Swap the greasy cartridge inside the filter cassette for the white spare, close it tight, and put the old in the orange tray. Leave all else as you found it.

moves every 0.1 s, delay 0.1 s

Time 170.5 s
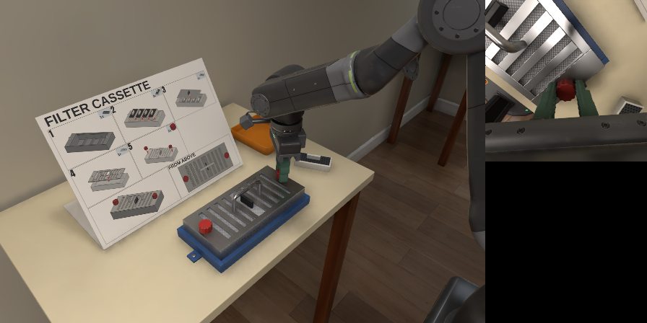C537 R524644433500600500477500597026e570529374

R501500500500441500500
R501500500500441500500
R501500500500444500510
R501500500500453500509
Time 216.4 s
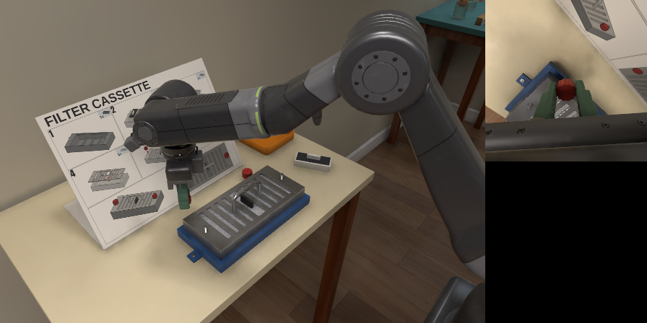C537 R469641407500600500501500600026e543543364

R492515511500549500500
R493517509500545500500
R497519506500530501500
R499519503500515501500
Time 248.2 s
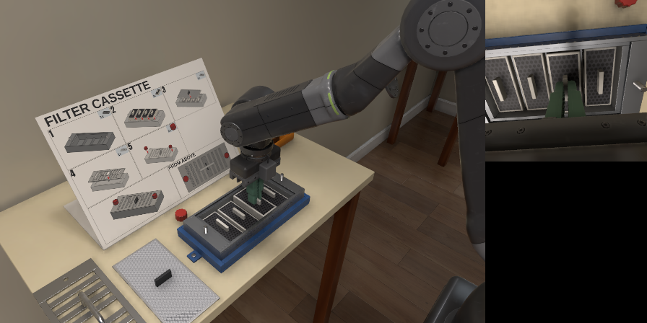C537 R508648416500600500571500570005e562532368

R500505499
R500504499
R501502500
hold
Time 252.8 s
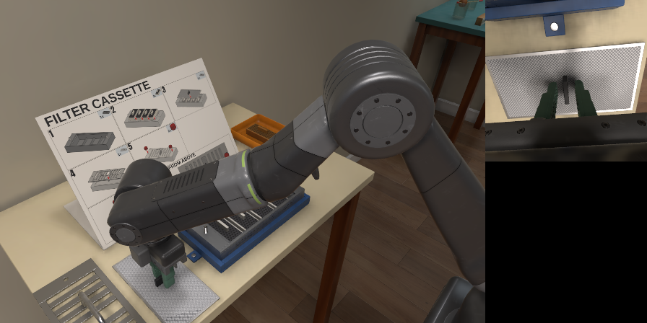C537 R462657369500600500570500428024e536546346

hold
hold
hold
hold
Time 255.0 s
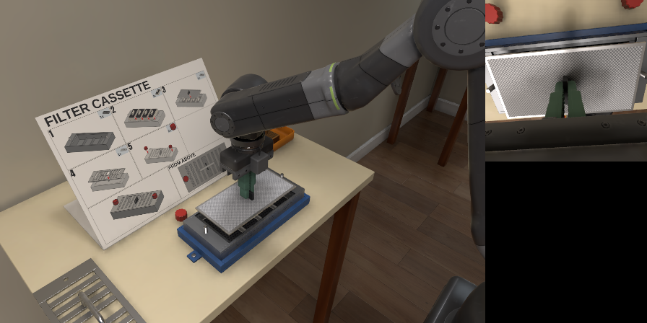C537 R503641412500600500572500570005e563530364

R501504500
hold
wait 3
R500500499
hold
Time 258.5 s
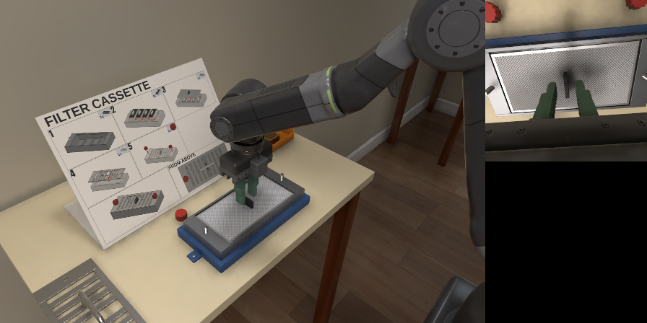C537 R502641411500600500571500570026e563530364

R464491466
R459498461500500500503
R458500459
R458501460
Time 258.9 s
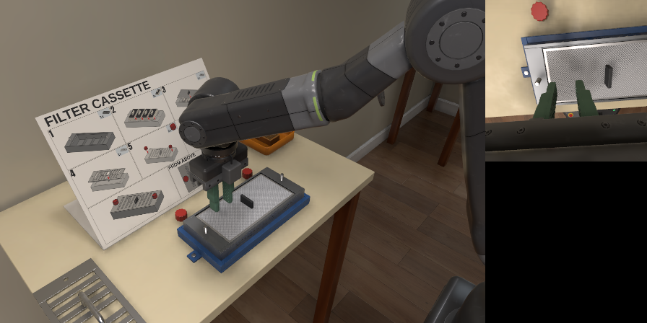C537 R487636398500600500571500570026e557531358

R458501460
R458500460
R458500460
R458500461
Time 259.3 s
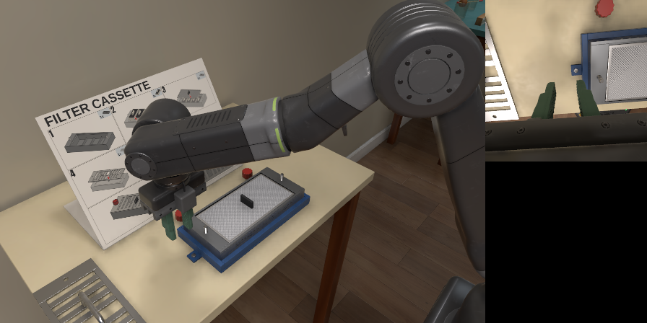C537 R468636380501600500571499570029e546538350

R458500461500500501503
R459500461
R460501461
R464501465
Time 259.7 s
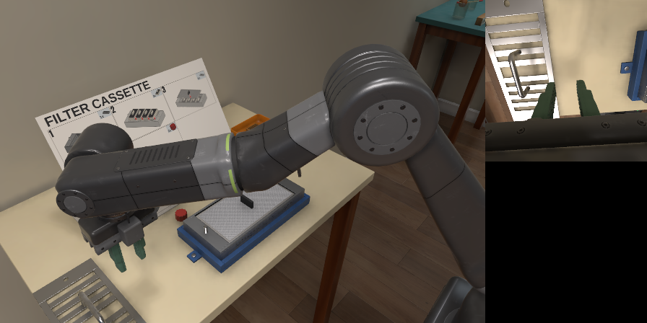C537 R449637362500600501571499570029e534548342

R472503474
R482504483
R492506492
R499505497
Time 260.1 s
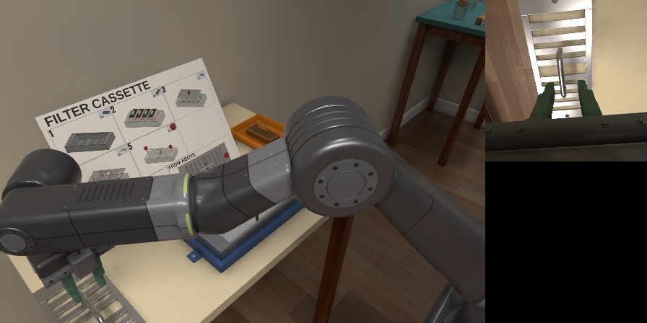C537 R435639350500600501571499570032e525559337

R501503500
hold
hold
hold
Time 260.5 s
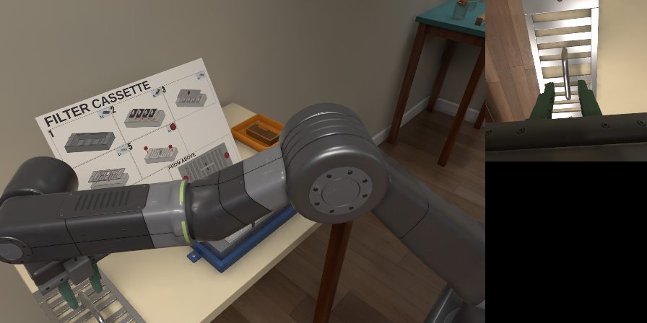C537 R434640349500600500571500570032e524560336

hold
hold
R502498501
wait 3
R502508499500500500496
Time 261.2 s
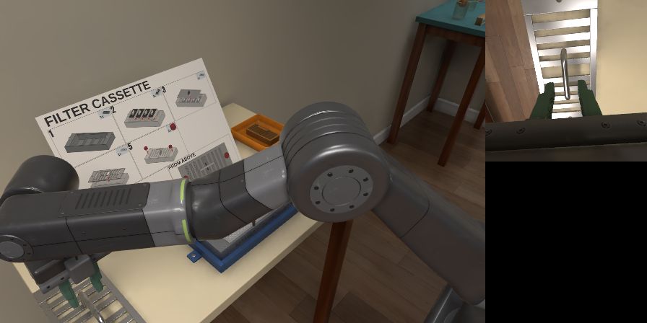C537 R435640350500600500571500570032e524560337

R503517499
R502520499
R501518500
R501514500
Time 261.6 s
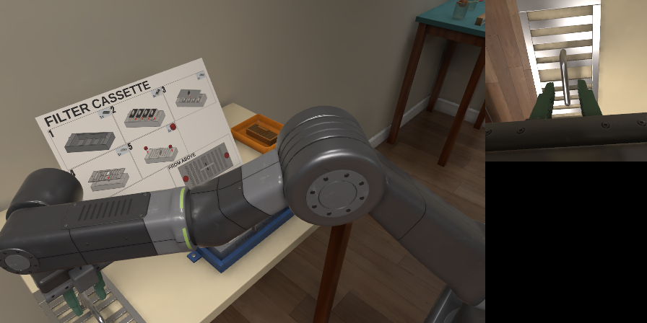C537 R435645349500600500571500570032e523561336

R501509500
R501504500
R502501500500500500472
hold
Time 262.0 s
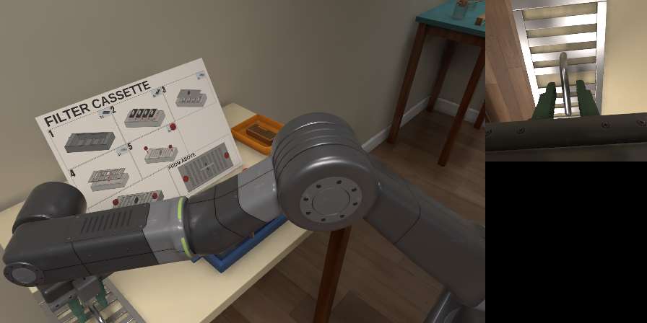C537 R435651349500600500571500570028e522563336

hold
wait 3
R503488501500499500500
R507476504500497500500
R521471512499489500500
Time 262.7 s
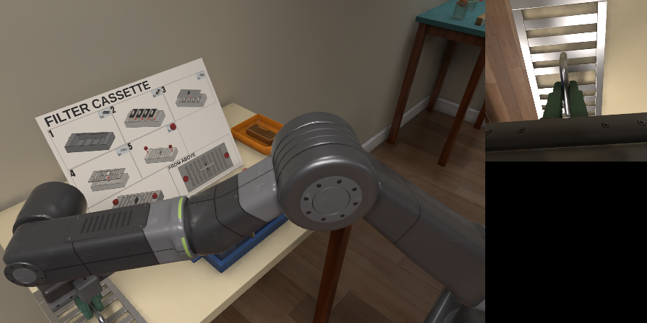C537 R435650349500600500571499570009e523562336

R536474520499480500500
R545476527500476501500
R548479530501474500500
R548481532500473499500
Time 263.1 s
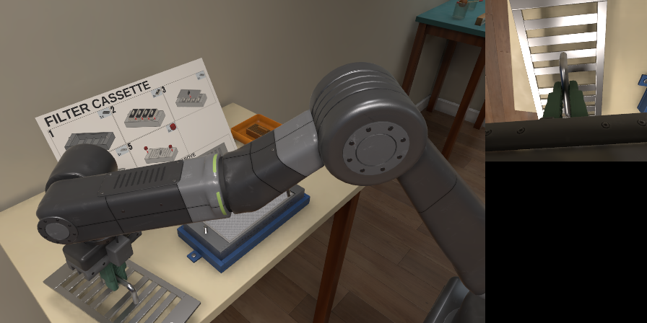C537 R449639358499600500550501587009e534548341

R546482534500473499500
R545484537500473500500
R545487538501473500500
R544490540501472500500
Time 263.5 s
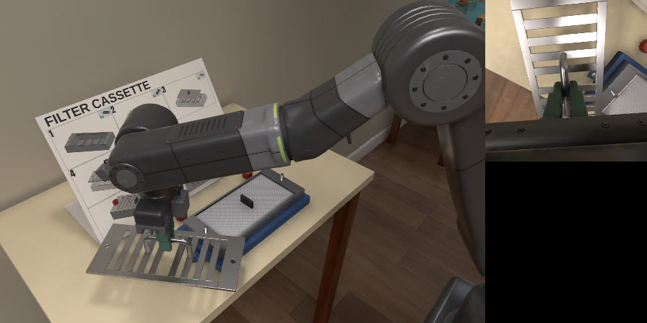C537 R469632373500600499510501600009e550535347

R542493542500472499500
R540495545500472499500
R539496546500472500500
R537495546501473500500
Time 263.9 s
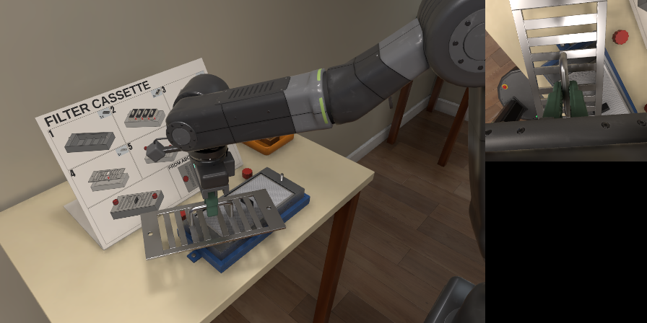C537 R488629391500600499467501594009e561529354

R534496543501474500500
R525502533500480500500
R516508522500487500500
R507509511
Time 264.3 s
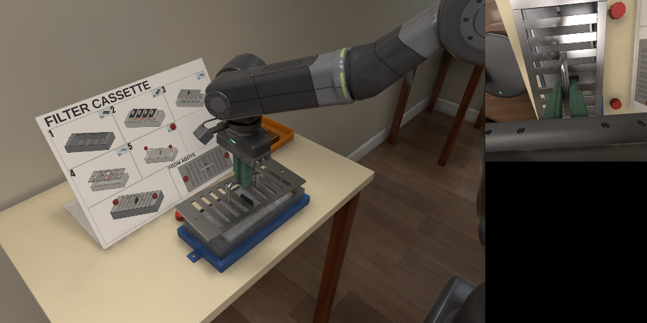C537 R502629409500600499434500575009e567527361

R503507503
hold
R500500499
R500499500500499500500
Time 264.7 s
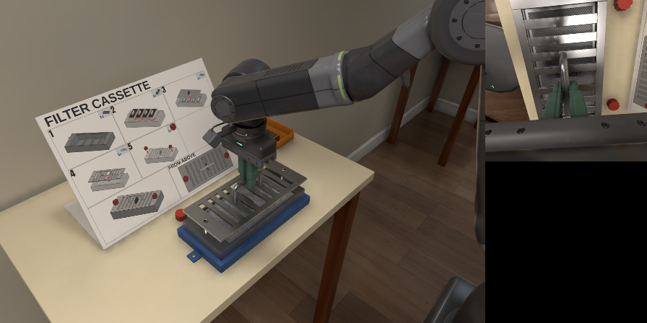C537 R504633412500600500430500572009e567527362

hold
hold
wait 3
R501499498
hold
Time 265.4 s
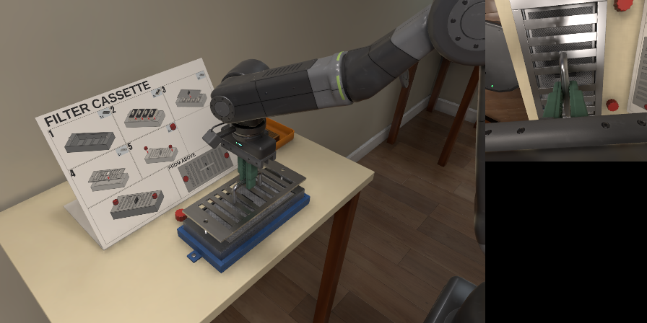C537 R504633412500600500430500571009e566528363

hold
hold
R500499500
R500500500
R500501500
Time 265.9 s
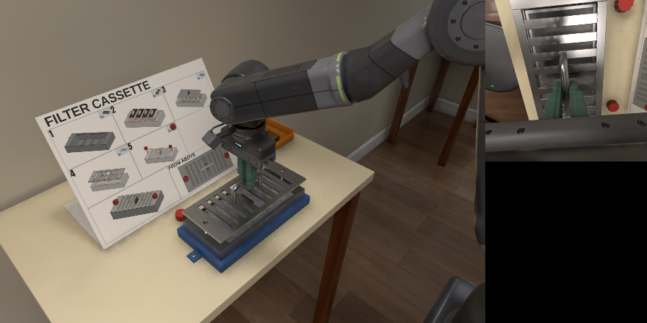C537 R503633412500600500430500571009e566528362

R501503500
R501504500
R501504500
R501504500
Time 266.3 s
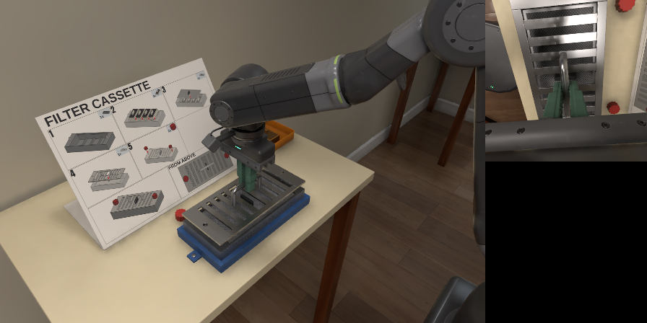C537 R503635412500600500430500571009e565528363

R501504499
R501504499
R501503500
R501504500
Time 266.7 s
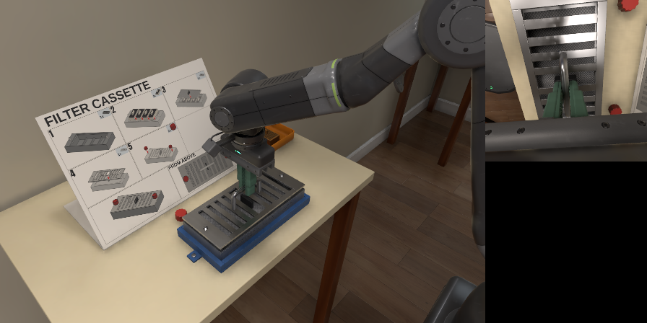C537 R503638412500600500430500571009e564529363

R502504500
R501503499
hold
hold
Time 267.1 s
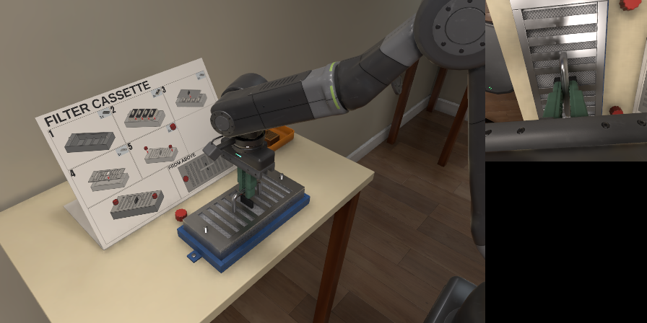C537 R503640412500600500430500571009e563529364

R501499500
hold
hold
R501500500500500500521
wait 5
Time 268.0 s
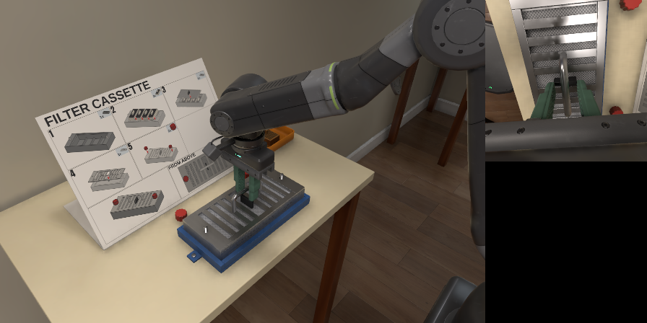C537 R503640412500600500430500571030e563530364

R501496499
R501487499
R499477500500503500500
R490473500500514500500
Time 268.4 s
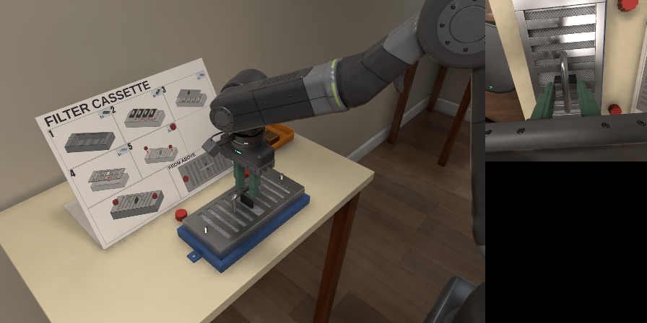C537 R503638412500600500430500571030e564529363

R479477500500526500505
R468491500500538500500
R462504500500546500508
R460515499500549500500
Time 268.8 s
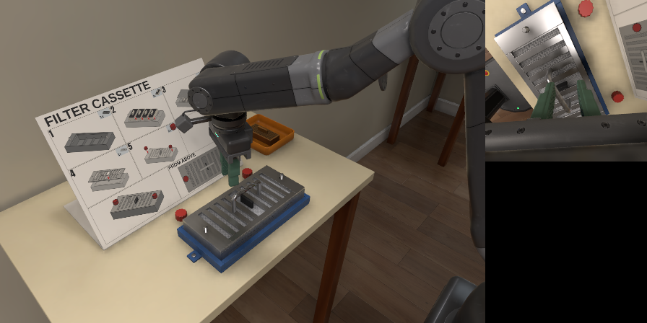C537 R492629412500600500470500595036e562530363

R460520500500550500500
R460522500500550500500
R463523500500547501504
R470521499501537501500
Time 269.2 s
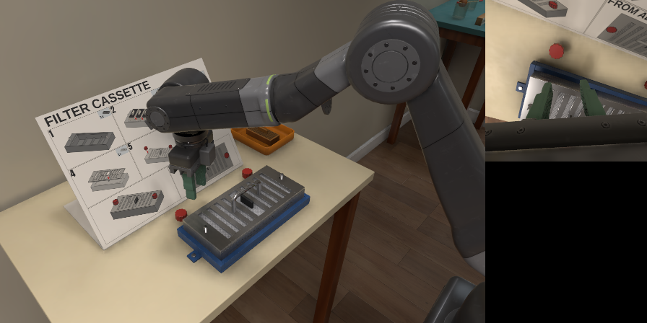C537 R474639412501600499544500590042e546541366

R479517499501526501500
R490512500500515501500
R498508501
hold
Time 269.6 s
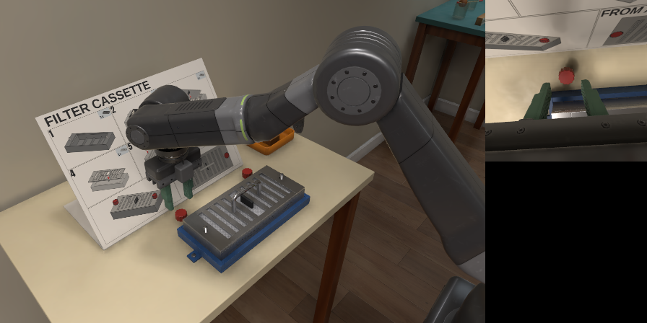C537 R465646412500600500571500570042e538549368

hold
R501499500
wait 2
R502501500500500500496
R502508500
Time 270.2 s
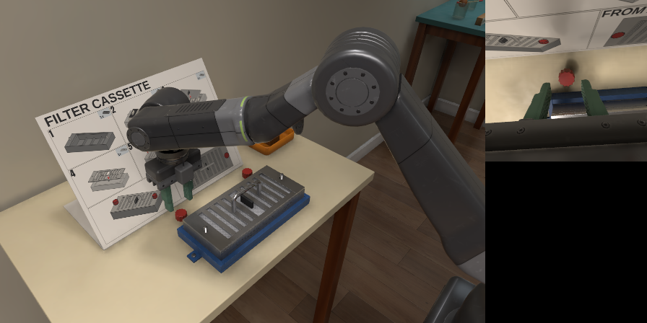C537 R465647412500600500571500570042e537550368

R501517500
R501520500
R501518500
R501513500
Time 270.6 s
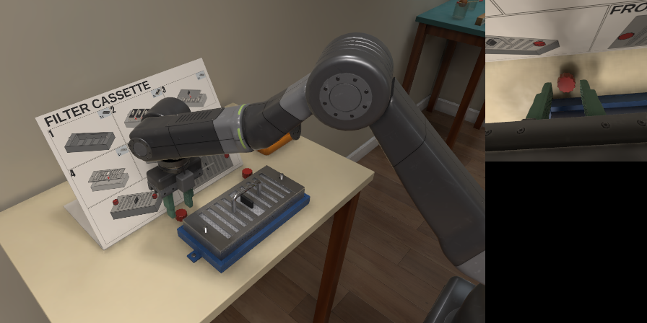C537 R466652412500600500571500570038e536552369

R502508499
R502504499
R501502500500500500477
hold
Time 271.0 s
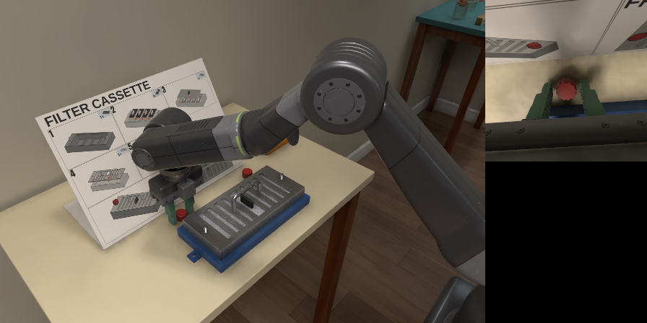C537 R466658412500600500571500570038e534554369

hold
hold
hold
hold
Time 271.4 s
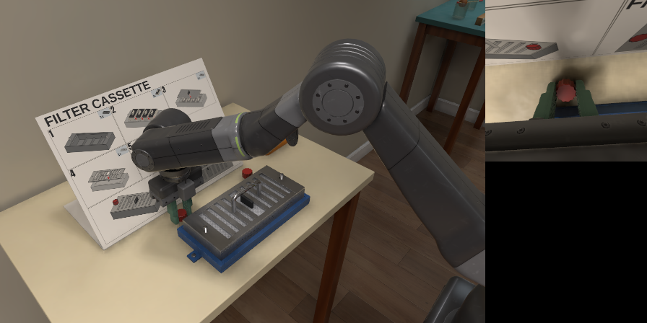C537 R466658412500600500571500570026e534554369

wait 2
R501487500
R502475499500498501500
R504467496500485501500
R507467493500469500500
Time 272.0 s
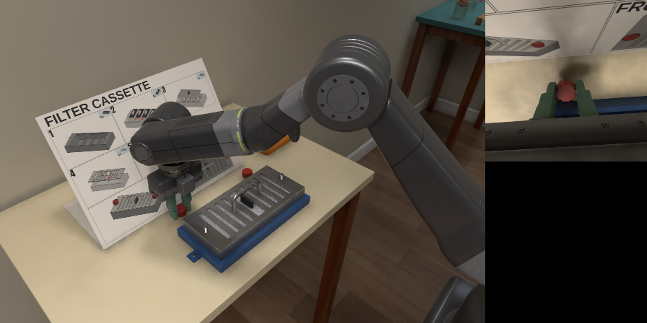C537 R466653412500600500570500571026e536551368

R508473491500458499500
R509481489500452499500
R509486488500450500500
R510489488500449500500
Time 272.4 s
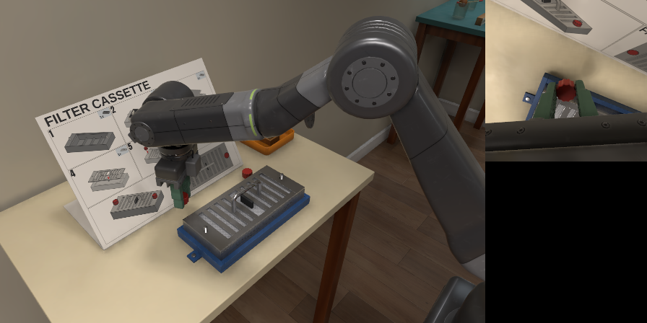C537 R469641408500600500518500598026e541545365

R510490489500449500500
R510490489500449500500
R510490489500449500500
R510490489500449500500
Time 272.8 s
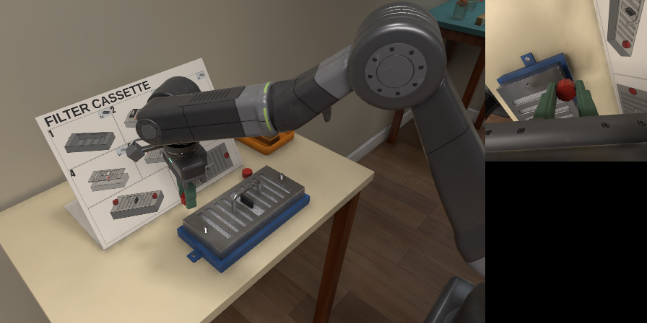C537 R472637403500600500443500582026e546540362

R509490489500449500500
R509489488500449500500
R510490488500449500500
R510490489500449500500
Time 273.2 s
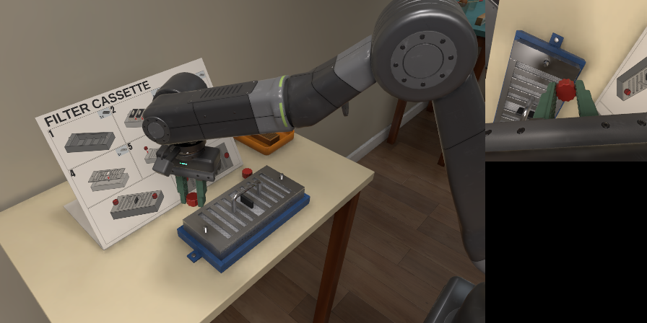C537 R476633398500600500402500518026e551536358

R510490489500450500500
R509490489499451500500
R508494491499457500500
R507498493500466500500
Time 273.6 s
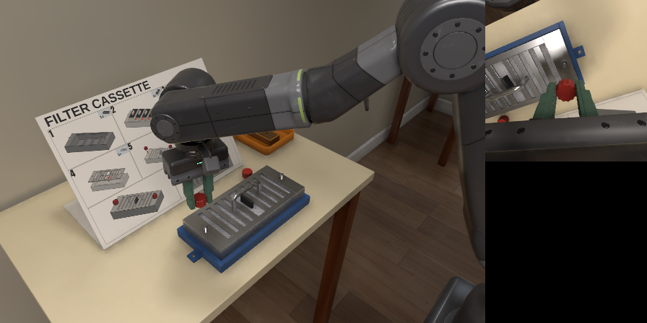C537 R480629393500600500417500444026e556532355

R505503495500478500500
R503506497500490500500
R502504499500496500500
hold
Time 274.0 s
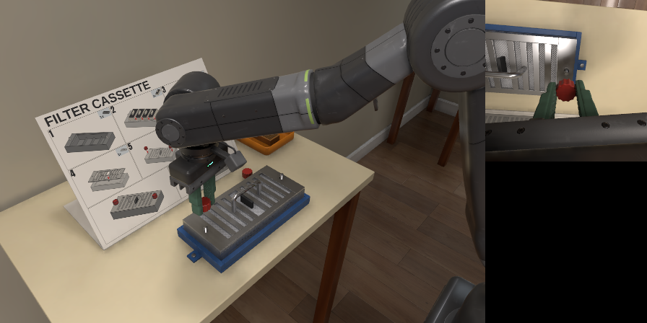C537 R482630391500600500442500419026e557531354

hold
hold
hold
R501509500
R501518500
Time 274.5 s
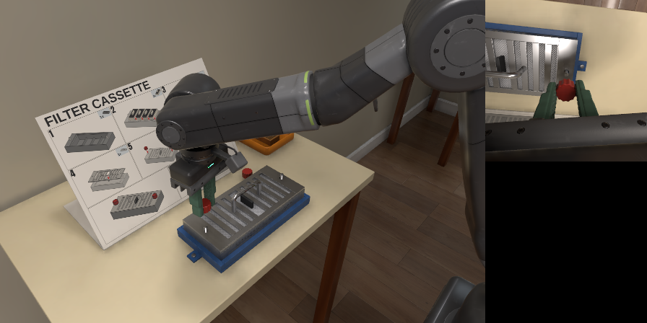C537 R482630391500600500443500418026e557531354

R501522500
R502520500
R501516500
R501511500
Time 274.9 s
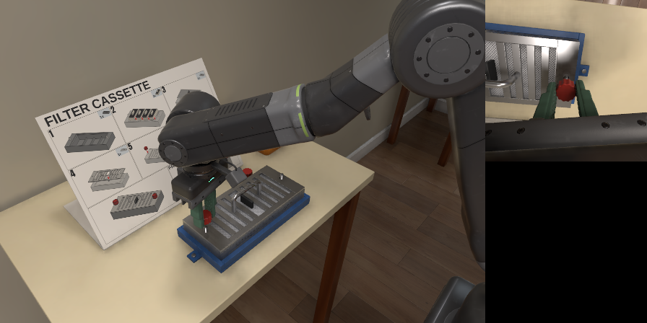C537 R482639391500600500443500418026e553533355

R501508500
R501507500
R501504500
hold
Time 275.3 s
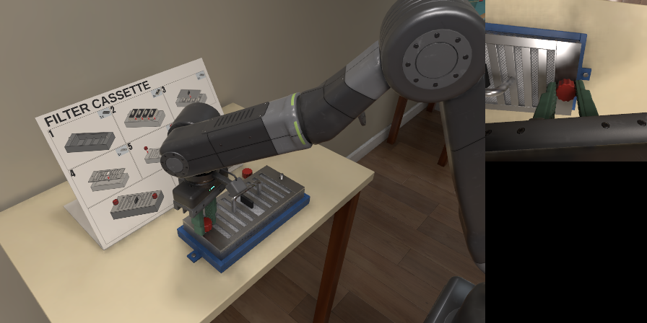C537 R482644391500600500443500418026e551535356

hold
R501500500500524500500
R501500500500548500500
R501500500500556500500
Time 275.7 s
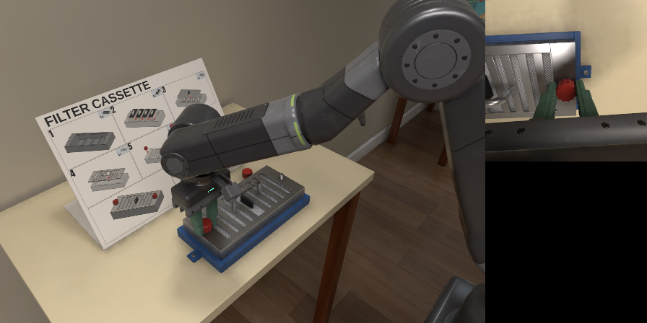C537 R482644391500600500424500435026e551535356

R501500500500558500500
R501500500500559500500
R501500500500559500500
R501500500500559500500
